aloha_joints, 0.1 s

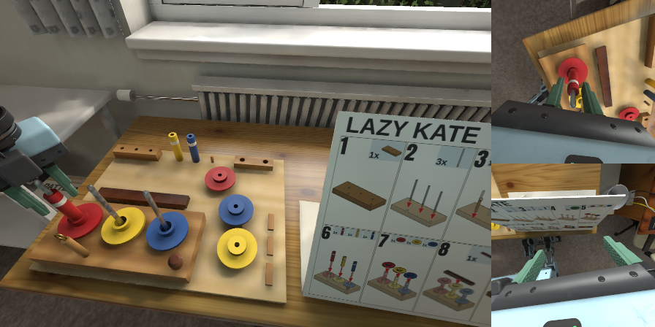R joints 49 115 28 110 -49 115 -147, 320 -418 342, 0 0 -100, 0 -100 0, 110. L joints 147 63 -98 120 102 -94 107, 452 298 123, 0 0 -100, 78 -63 0, 34. Torso joints 249. Base. Head -3 46. Camera 241 -4 409, 69 -3 -72, -5 -100 0
[2.557, 1.106, -1.710, 2.092, 1.789, -1.645, 1.871, 0.31, 0.859, 2.010, 0.486, 1.923, -0.848, 2.012, -2.559, 1.00, 0.249, 0.000, 0.000, 0.000, -0.049, 0.807]

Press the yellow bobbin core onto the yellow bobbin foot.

[2.571, 1.102, -1.696, 2.083, 1.807, -1.664, 1.870, 0.31, 0.860, 2.009, 0.486, 1.923, -0.849, 2.012, -2.558, 1.00, 0.249, 0.000, 0.000, 0.000, -0.049, 0.807]
